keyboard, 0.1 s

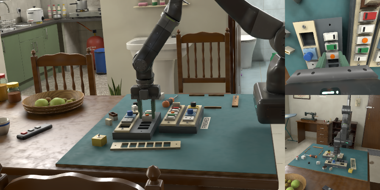R -15 512 1566, 0 100 0, 98 0 -20, 39. Base. Camera 573, -2 26 96, 100 7 0

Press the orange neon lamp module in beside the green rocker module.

> f2 x10
